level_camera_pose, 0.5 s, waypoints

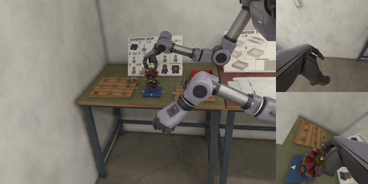R 29 545 1310, 1 100 1, -79 0 61, 42, tips 15 18 124, 23 75 125, 5 75 125, -11 40 65, -27 38 59. L 54 534 694, -6 93 36, 95 -6 31, 36, tips 15 -11 124, 24 -82 126, 5 -43 74, -11 -40 66, -27 -38 59. Base. Camera 1494, -5 47 88, 100 10 0
R507636578501600501421500561042t500500500i500500500m500500500r500500500l500500500 L514633423494593536595494531036t500500500i500500500m500500500r500500500l500500500 B500500500

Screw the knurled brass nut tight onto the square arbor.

R508636578500600500410500457043m500501500 L514633424494593536595494532036t500501500m500499499
